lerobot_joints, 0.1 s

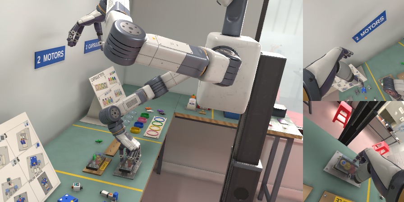R joints 50 -1 -84 63 84 -93 -115, 368 69 40, 2 0 -100, -100 1 -2, 27, tips 14 16 124, 14 73 124, 6 45 63, -10 43 56, -22 42 51. L joints 100 37 -71 103 -111 97 -118, 568 126 514, 0 0 -100, -100 0 0, 96, tips 15 12 123, 21 -106 124, 4 -106 125, -13 -107 122, -28 -104 102. Torso joints 808. Camera 133 1205 688, 14 -94 -30, -97 -19 13
{"right_j1.pos": 50.4, "right_j2.pos": -1.3, "right_j3.pos": -84.2, "right_j4.pos": 63.5, "right_j5.pos": 84.5, "right_j6.pos": -93.2, "right_j7.pos": -115.1, "right_grip.pos": 28, "right_thumb_x.pos": 14.1, "right_thumb_y.pos": 16.5, "right_thumb_z.pos": 124.2, "right_index_x.pos": 14.1, "right_index_y.pos": 72.6, "right_index_z.pos": 124.5, "right_middle_x.pos": 6.1, "right_middle_y.pos": 44.5, "right_middle_z.pos": 62.5, "right_ring_x.pos": -9.8, "right_ring_y.pos": 42.8, "right_ring_z.pos": 55.7, "right_little_x.pos": -22.3, "right_little_y.pos": 41.7, "right_little_z.pos": 50.7, "left_j1.pos": 99.9, "left_j2.pos": 36.6, "left_j3.pos": -70.8, "left_j4.pos": 103.3, "left_j5.pos": -110.5, "left_j6.pos": 96.9, "left_j7.pos": -118.2, "left_grip.pos": 100, "left_thumb_x.pos": 15.0, "left_thumb_y.pos": 12.0, "left_thumb_z.pos": 123.1, "left_index_x.pos": 21.1, "left_index_y.pos": -105.7, "left_index_z.pos": 124.2, "left_middle_x.pos": 4.0, "left_middle_y.pos": -106.2, "left_middle_z.pos": 125.3, "left_ring_x.pos": -12.6, "left_ring_y.pos": -106.9, "left_ring_z.pos": 121.5, "left_little_x.pos": -28.2, "left_little_y.pos": -104.4, "left_little_z.pos": 102.2, "t1.pos": 808.3}

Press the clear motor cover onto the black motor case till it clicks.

{"right_j1.pos": 50.2, "right_j2.pos": -1.6, "right_j3.pos": -84.3, "right_j4.pos": 62.7, "right_j5.pos": 84.3, "right_j6.pos": -93.0, "right_j7.pos": -115.6, "right_grip.pos": 12, "right_thumb_x.pos": 18.0, "right_thumb_y.pos": 52.8, "right_thumb_z.pos": 113.6, "right_index_x.pos": 20.1, "right_index_y.pos": 39.6, "right_index_z.pos": 112.8, "right_middle_x.pos": 6.1, "right_middle_y.pos": 44.6, "right_middle_z.pos": 62.4, "right_ring_x.pos": -9.9, "right_ring_y.pos": 42.9, "right_ring_z.pos": 55.6, "right_little_x.pos": -22.0, "right_little_y.pos": 41.7, "right_little_z.pos": 50.6, "left_j1.pos": 99.8, "left_j2.pos": 36.6, "left_j3.pos": -70.8, "left_j4.pos": 103.2, "left_j5.pos": -110.5, "left_j6.pos": 96.8, "left_j7.pos": -118.3, "left_grip.pos": 100, "left_thumb_x.pos": 15.0, "left_thumb_y.pos": 12.0, "left_thumb_z.pos": 123.1, "left_index_x.pos": 21.1, "left_index_y.pos": -105.7, "left_index_z.pos": 124.2, "left_middle_x.pos": 4.0, "left_middle_y.pos": -106.2, "left_middle_z.pos": 125.3, "left_ring_x.pos": -12.6, "left_ring_y.pos": -106.9, "left_ring_z.pos": 121.5, "left_little_x.pos": -28.2, "left_little_y.pos": -104.4, "left_little_z.pos": 102.2, "t1.pos": 808.3}
